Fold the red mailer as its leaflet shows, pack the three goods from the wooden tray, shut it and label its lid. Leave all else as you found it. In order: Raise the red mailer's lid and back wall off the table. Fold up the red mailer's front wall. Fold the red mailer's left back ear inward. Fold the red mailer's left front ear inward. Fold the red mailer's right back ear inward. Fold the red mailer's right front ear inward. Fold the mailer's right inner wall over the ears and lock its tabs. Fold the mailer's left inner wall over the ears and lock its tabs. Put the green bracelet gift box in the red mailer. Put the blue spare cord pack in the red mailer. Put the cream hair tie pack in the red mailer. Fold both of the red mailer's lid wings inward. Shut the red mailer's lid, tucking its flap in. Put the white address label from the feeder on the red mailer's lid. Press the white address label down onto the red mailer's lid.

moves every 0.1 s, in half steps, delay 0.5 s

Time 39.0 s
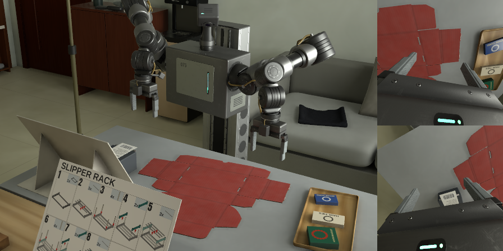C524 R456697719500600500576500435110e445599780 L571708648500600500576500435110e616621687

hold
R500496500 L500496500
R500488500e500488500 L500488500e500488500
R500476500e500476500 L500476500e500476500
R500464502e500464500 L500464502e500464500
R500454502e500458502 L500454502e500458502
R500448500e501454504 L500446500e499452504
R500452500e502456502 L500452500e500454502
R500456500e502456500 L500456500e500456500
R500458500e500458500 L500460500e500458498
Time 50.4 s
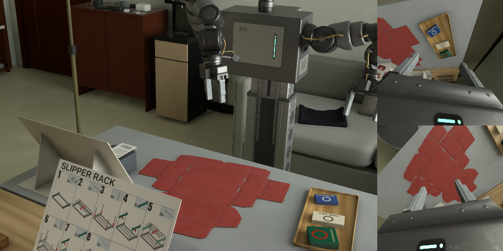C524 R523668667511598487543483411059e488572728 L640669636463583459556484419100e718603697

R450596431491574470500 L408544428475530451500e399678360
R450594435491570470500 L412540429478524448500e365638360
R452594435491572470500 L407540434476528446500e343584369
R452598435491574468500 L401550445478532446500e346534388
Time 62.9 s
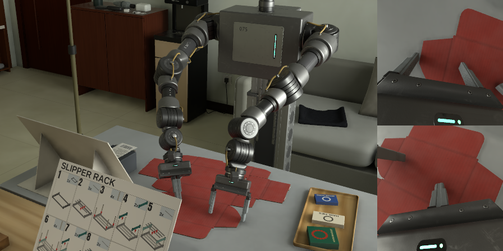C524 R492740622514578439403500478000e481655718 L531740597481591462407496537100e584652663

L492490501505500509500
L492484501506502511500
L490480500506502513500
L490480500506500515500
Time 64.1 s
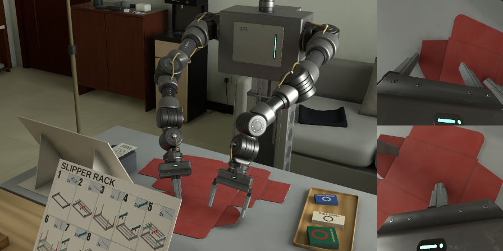C524 R492740622514578439403500478000e480655718 L531735597472590466408485536100e593646656

L483478503508502515500
L483480505508502515500
L485486504506502513500
hold
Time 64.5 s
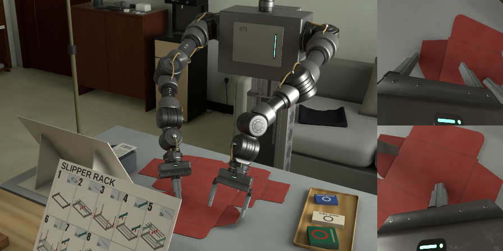C524 R492740622514578439403500478000e480655718 L530734597470589466408484537101e595645654

hold
L489502502502500502500
hold
hold
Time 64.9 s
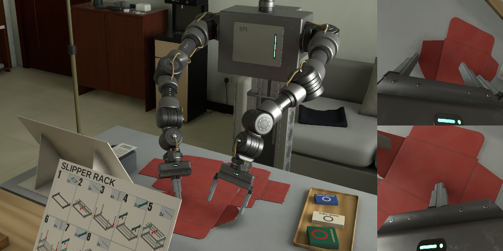C524 R492740622514578439403500478000e480655718 L530730597464588469410476536101e600644652

L485492506504502511500
L481482507508502515500
L481486505508500513500
L488500502503500505500
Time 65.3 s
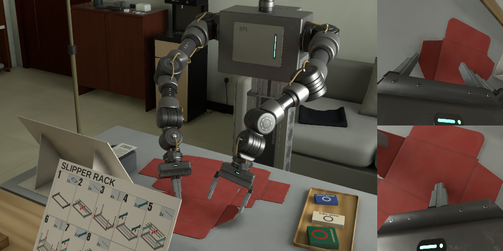C524 R492740622514578439403500478000e480655718 L529730597462587470410474536100e601643651

L503522496497500491500
L515542492491502478500
L522560489489500470500
L520564487487500467500
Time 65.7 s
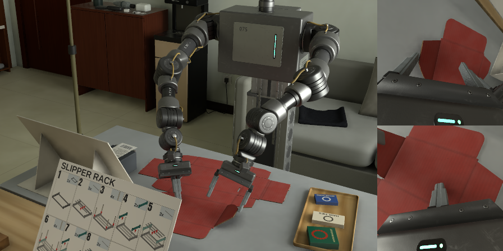C524 R492740622514578439403500478000e480655718 L529728598458586471412469536100e604643650

L510548491490500474500
L498526498494500485500
L489510502
L485506504
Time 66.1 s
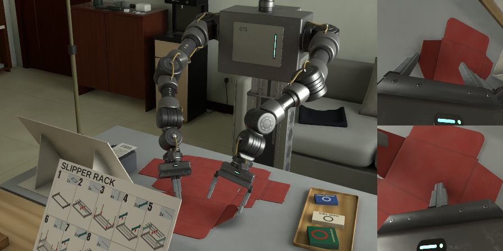C524 R492740622514578439403500478000e480655718 L530732597465588468410478537100e597645654

L488504502
hold
hold
hold
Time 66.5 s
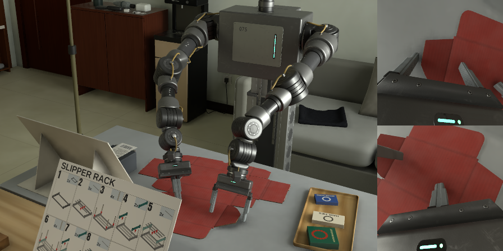C524 R492740622514578439403500478000e481655718 L532740596479591463408493538100e587650660

hold
R500518502 L497486495506500513500
R500516502 L497468495514500529500
R500514502 L499450494520500550500
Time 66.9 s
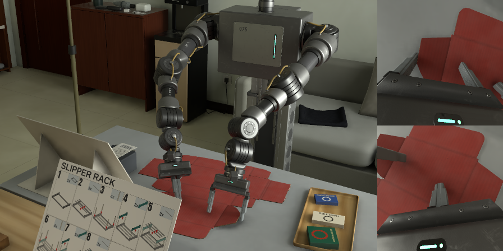C524 R492740622514578439403500478000e481655718 L530740597479591463407494537100e585651662

L501446496528500565500
L503442494534502578500
L503448494537504581488
L494472497530506564500
L479496503522506538468
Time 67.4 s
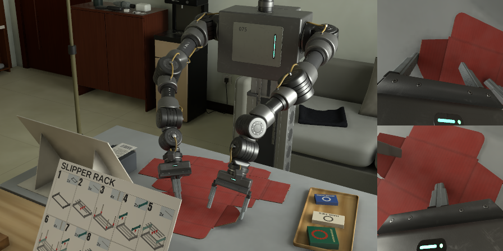C524 R492740622514578439403500477000e480654718 L530734597463588470410474536100e600647653

L466520507512508514500
L465532504506508499463
L480534501
L496528497500502498469
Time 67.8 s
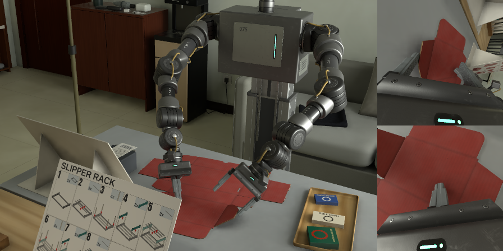C524 R492740622514578439403500478000e480654718 L531725596426566487433430526100e620652648

L511528494
L513524494500500500467
L513526494
L504524499502500500500e472524520
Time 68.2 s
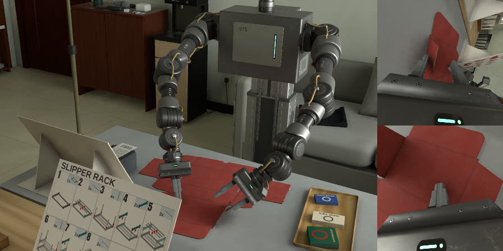C524 R492740622514578439403500478000e480654718 L526728597420560496441423524047e612658652

L495518503e472526524
L497514504e480526521
L499514504e494522513
L499514504e510512502
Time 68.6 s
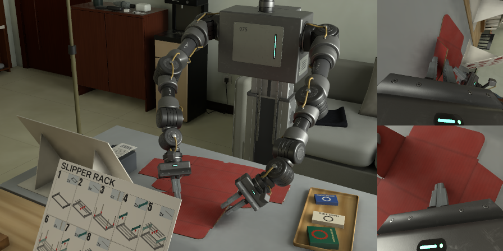C524 R491739622513579439402499478000e480654718 L530733594421561495440424524008e607662655

L499514504
hold
hold
R508492513502498498540 L499508504502502498500
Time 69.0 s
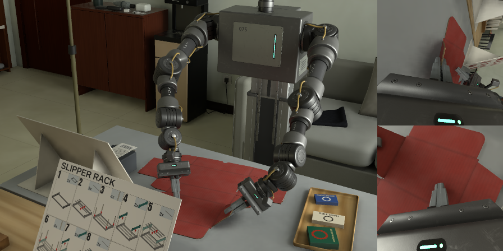C524 R491740622513578439402499478000e480654718 L531735594420560495441423525002e603666659

R507470534502496498540 L499504504
R490460571500496498540e392460555 L499502504e489502504
R478464612500498498540e373466583
R467472641500498500540 Le489502504
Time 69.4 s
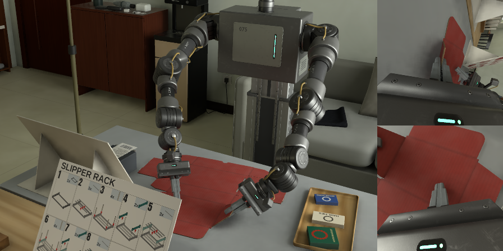C524 R491740622513578439402499478000e480654719 L531735594420559495442423525002e604667659

R465480652500498500540
R462492658500498498527
R460500662500498498500 L502504500502500498500
R456518657
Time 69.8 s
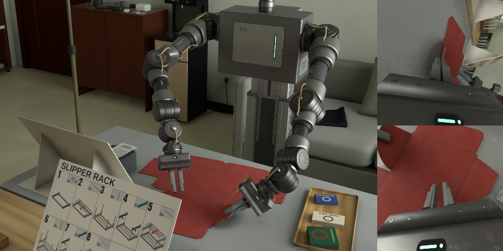C524 R490734635514579440403500476029e462648728 L531735594419559496442422525002e604667659

R453538652
R463546614500498500500
R480542558
R496530512 L504502499498500502500e530482477
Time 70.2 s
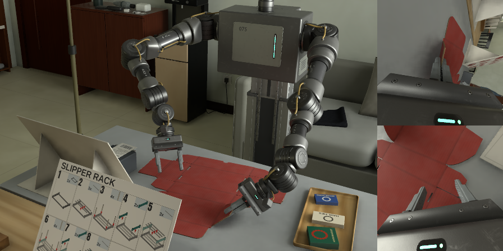C524 R483731662515579440403500475071e445644746 L531735594419559496442422525002e603668660

R500522498 L504490499489502506500
R502520498502500500500 L505472505480506511500
Re504504488 L506452511468512521500
L511440520462520532500
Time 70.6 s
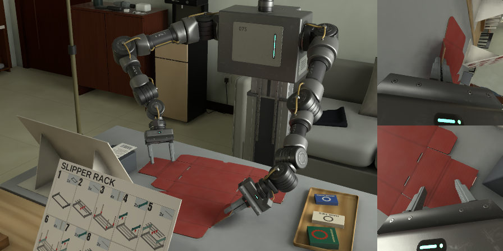C524 R475738689515579440403500474071e433646771 L531735594419559496442422525002e603668660

L516436527461530538500
L521436536459536540500
L524438542457540540500
L525442549453542537500
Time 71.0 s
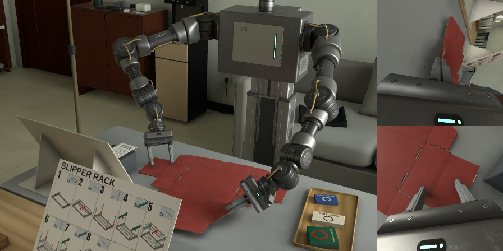C524 R475740689516578439403500474070e433648773 L532732595416554491447422533002e615663653

L526446553454544535500
L529450559450544534500
L533454570446542534500e517516509
R498520502 L535460581440538533500e530506505
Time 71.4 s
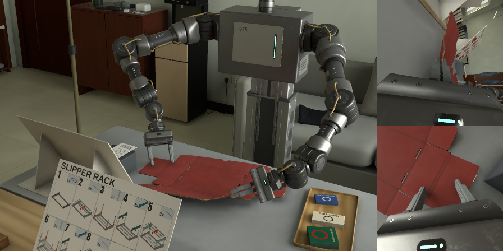C524 R475740689517578439404500473070e433648772 L535719600404527494475425561003e632665652

L539470594430534533500e545494499
L542482602424528532500e550480494
L543498608422522530500
L539514608423522526500
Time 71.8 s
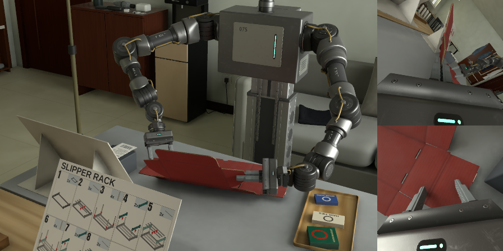C524 R475740689517578440404500473070e433648772 L541707613402501518515452587002e638670654

L536530601423524522500
L530542590424524516500
L524552577429522511500
L516554561438522506500e491444478
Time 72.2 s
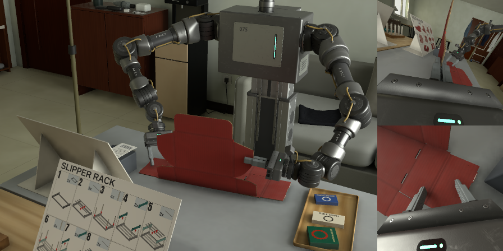C524 R475740689517578439404500473070e433648772 L549701629406492534534499594002e646670655

L509548542449518500500e491448480
L502534523464514496500
L497520508
L487502490507498493500
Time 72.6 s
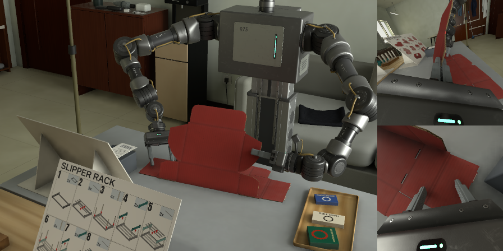C524 R475740689517578439404500473070e433648772 L558706649413498550542552574002e651662652

L476476460544484491500
L463456429573474486500
L455452405587468478500
L448462394588470472500
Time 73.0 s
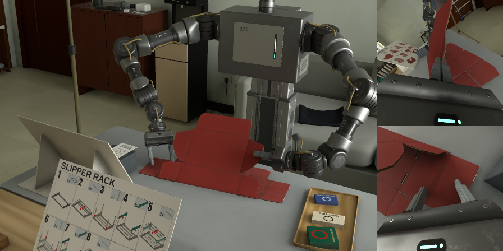C524 R475740689516578439403500475070e433648772 L561713657420513558547573549002e650653648

L447478392584474467500
R500518502 L450494399576480466500
R500512502 L454506409566484468500
R503508507 L466512434551490476500
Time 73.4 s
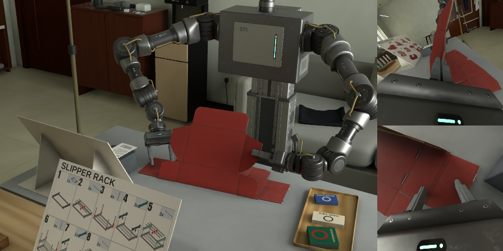C524 R475740689516578439403500475070e433648772 L557706649415499552545549575002e652659651

R513508520504502501500 L484510475527498486500
R526508539502504500500 L500504510509504495500
R538508555502508500500 L511500530502508498500
R542508564502510500500 L516500537500510498500
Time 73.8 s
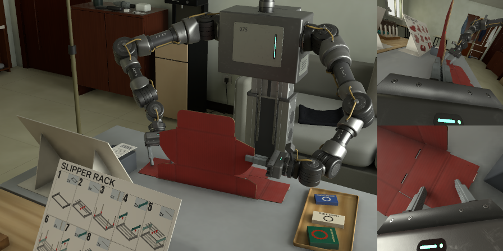C524 R475740689516578439403500475070e433648772 L548702628407493536536491593002e648668654

R546508568504510501500 L516500539500512500500
R549508573502510500500e502522525 L516502541500512500500
R553508573502510500500e504530525 L517500543500512500500
R551508573504510501500e508538526 L517500545500512500500
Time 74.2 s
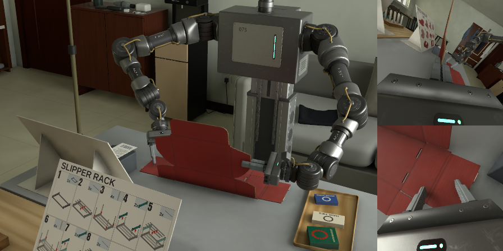C524 R478740693514578439403500477070e432648774 L546703624406495534534473590002e644670654

R550508567504510501500e510544528 L516500541500512500500
R545508560502510500500e514546529 L514500537502512500500
R538508551502508500500 L513500533502510500500
R528508541502506500500 L507500521502506498533
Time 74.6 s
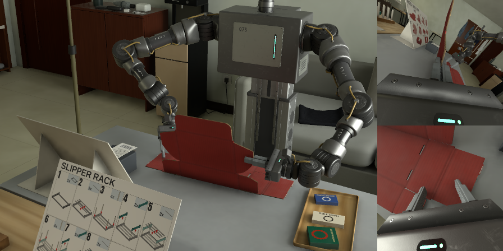C524 R487740707509578438401500485070e432652780 L549703632409495541540473587002e648668654

R517508523 L497504504507500493500
L498504488512492490500
R503508505 L520502479508484491500
R508498501 L546502479503476492500
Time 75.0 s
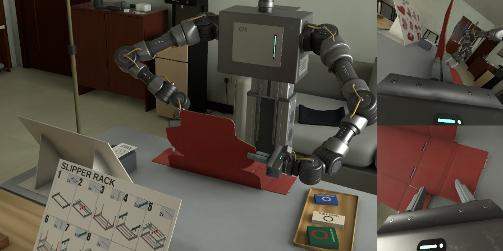C524 R496740719505578438400500493071e433660787 L553703640412495548547472584002e652666654

R521472497504496501500 L563498488497470493500
R540456490508490503500 L563498508490476488495
R557466489513480506500e508420337 L562504541478496474500
R562488492518472511500e546390268 L558514566470514461500
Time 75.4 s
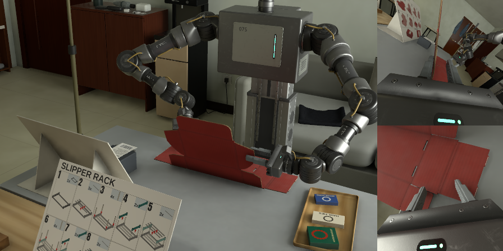C524 R499740723503578438400500495070e435665791 L553703640411497545544466583035e654665654

R558498495522470516500e591378241 L533528572465522454500
R555500497523468518500e634388260 L501542571461526451500
R557502499523468518500e656410302 L473552568460528447500e441442466
R565504498525464518500e659436347 L446560568457528442500
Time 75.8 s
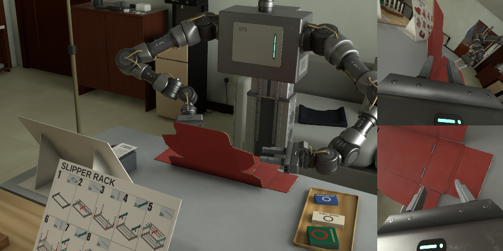C524 R507734722506581442401499487071e435658775 L567704642405510530526469591030e673653655

R572502495527462519500e639464393 L429566565455528442500e357468458
R576502494529462519500e621486427 L417566561454528444500e317474464
R576500496527462519500e602498448 L415562559460526449500
R577500498525462518500e600498456 L411554559466520458500
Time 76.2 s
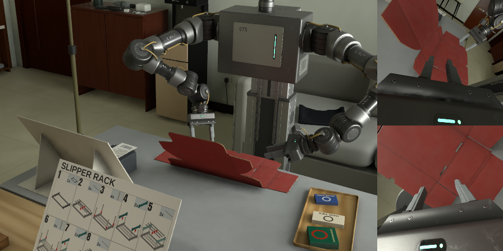C524 R518733721509588454406493468071e449642739 L570710654418543536531481593030e674638652

R578500496525462518500e604490460 L412550557471516465500
R574500496524466516500e594496471 L417544551477514470500
R563500496520472513500e568516483 L428536543480512474500
R540502501513480508500 L450524530486508484500
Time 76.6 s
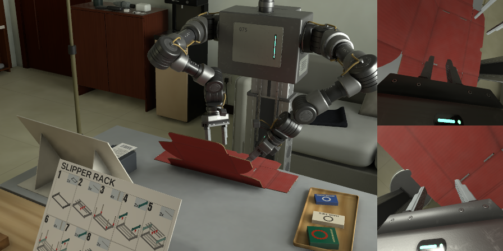C524 R532734720507596473419490443071e477634715 L555723667449581530545495589030e647632644

R520500499506490503500 L473512518491504490500
R508500499502496500500 L491504507
hold
hold
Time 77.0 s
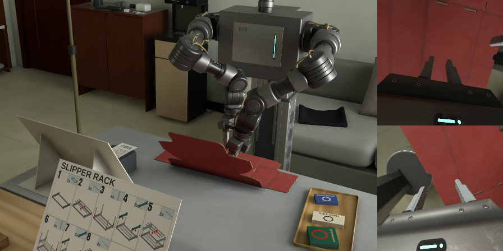C524 R548734719499600491437493423071e497633708 L538733678474595518554499584030e607630648

hold
R466526498500488500500 L487518494500488500500
R440550494500476500500 L476534486500478500500
R446552493500480500500 L480536489500482498500
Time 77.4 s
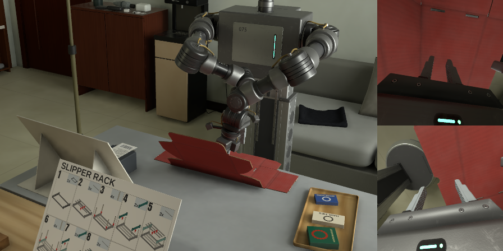C524 R552734719497600496443495418071e503635706 L532736681480597514557500582030e592630654

R473536492 L488528496
R492516487 L498520500
R491508480 L502522502
R491490480492500499500 L502522502502500500500
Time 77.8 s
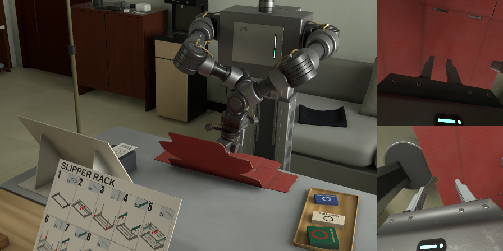C524 R548737719497600496448495415071e501636707 L531738680479597513552500585030e592631654

R492472485481500495500
R493454491467496491500 L502522502
R492444485458494483500
R487442478455492478500
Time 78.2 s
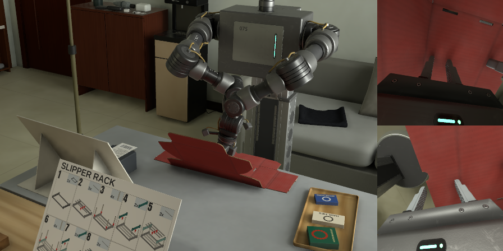C524 R543742718497600495453494412069e494641710 L529741679479597511547501588030e590635656

R483442469456490475500
R479450464459488477500
R476460460465488480500
R476472460468490483483
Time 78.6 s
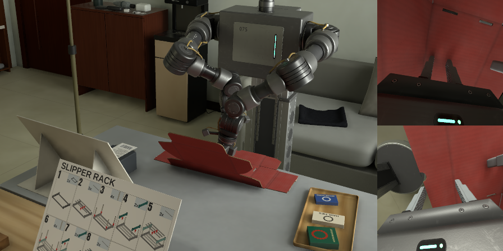C524 R542736716502598479454482413071e492638710 L529741679479597511547500588030e590635655

R476482460470490485500
R474494461473490490465
R472504461477492492500
R474512459481494495474
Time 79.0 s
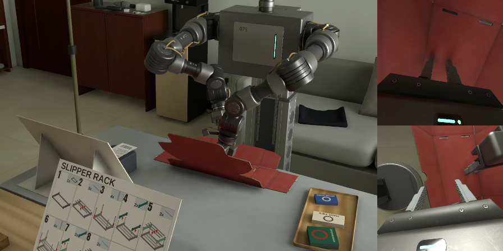C524 R540725711521586454456466417071e472640719 L529741679479597511547500588029e590635655

R478520460
R481520467492500499500
R486518473e501506506
R491512482e500502500
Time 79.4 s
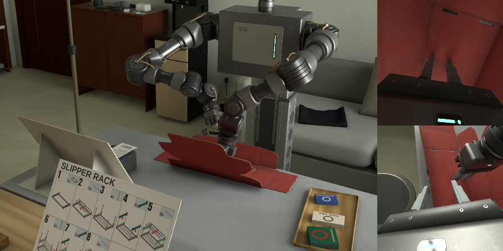C524 R536723705532574441459455421047e448661750 L529741679479597511547500588029e590635655

R494506487e503500496
R502496498506502501500e503490482
R512482514516506503500e508460440
R520468526524508504512e519424394
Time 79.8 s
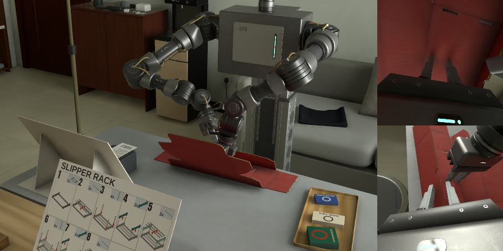C524 R532727699535569437459450423028e445670764 L529741679479597511547500588029e590635655

R522464528530508505500e539390360
R516464525532514505500e565372349
R506466515526532500500e581374361
R500466502521550493500 L502522502500500500470
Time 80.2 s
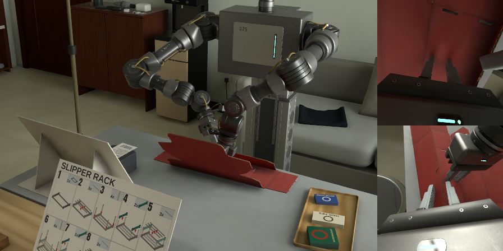C524 R533726699533572439458454422028e446667759 L529741679479597511547500588029e590635655

R494476489518564489500 L519498493503502505500
R489492480520570489500 L546460479508502511500
R488506472520574489500 L577442462513502520500
R491512468520576489500 L603454452516502527500
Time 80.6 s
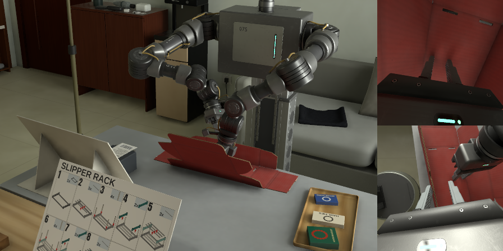C524 R536720704527583451453467418041e452651739 L529741679479597511547500588029e590635655

R489516470520578489500 L618480450516502529500
R485518467520578489500 L618490448516502529500
R483528467518576487500e524504488 L614492448516502527500e684526502
R483542469518574487500e513518492 L616492446518502527500
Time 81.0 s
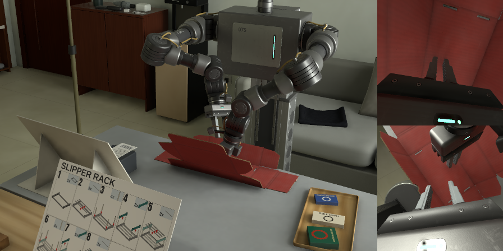C524 R534717702512588453419481444040e470631719 L534736676474596514548500588007e597634652

R482564471518572487500e508548499 L604494436516502527500
R483588469518572489500e508572501 L588500421516502527500
R485578477513552492500 L550508407513502522500
R492540489505524495500 L508516400509502518500
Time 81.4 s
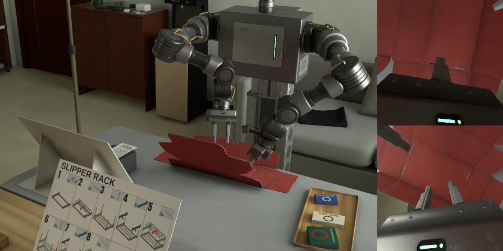C524 R532720695496593464400493493040e481626713 L558731666456586525549500587000e633633643

R498508498500506498500 L485514419506500511500
L484510449505500507500
R500498502 L491504478
L497502493
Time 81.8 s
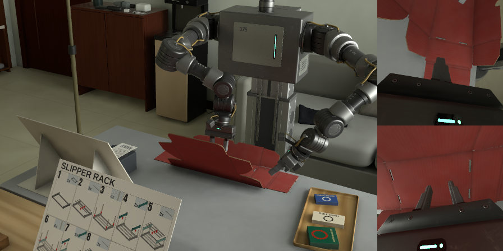C524 R529734689490598480409499542040e483635713 L578730652441573534550500587000e662637648

R500500500
hold
L500500500
R500504500 L492504497
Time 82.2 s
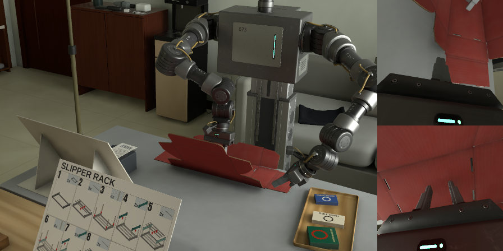C524 R528737688490598482412500548040e484639713 L576733637436567538551500586000e658642647

R498514500 L467514480
R498522500 L439524474
R496526499 L420522493
R498524500 L425514524500498500500
R500518500 L471496554498488498500
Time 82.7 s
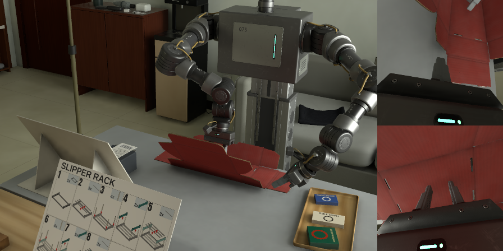C524 R528737688490598482412500547040e484639713 L576733636436567538551500586000e657642647

R500520500 L513482569496476497500
R500522502 L523470569497460495500
L506466566499454494500
L480466560499464494500
